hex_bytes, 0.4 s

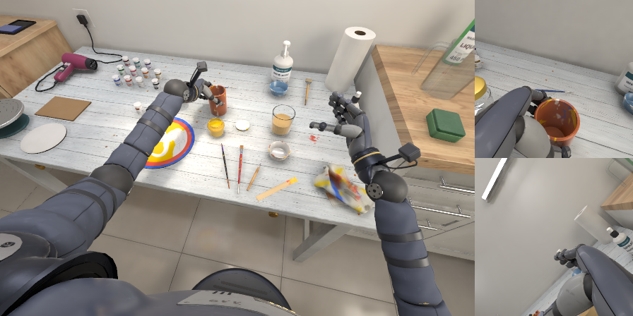R 223 346 398, -79 -7 61, 61 -12 78, 96, tips 15 -12 123, 21 106 124, 4 106 125, -13 107 122, -28 104 102. L -79 505 660, 65 72 24, 34 0 -94, 65, tips 15 -9 124, 21 -88 126, 4 -89 125, -13 -85 122, -27 -82 111. Camera 578, 0 81 59, 100 0 0

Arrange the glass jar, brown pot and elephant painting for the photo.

8007FF8028018008000008008008008008008008008008008008008008008008007F67FE8038018007FF7567EF92C8257FF74A8037FB77880E7FD7DA80780B81F819
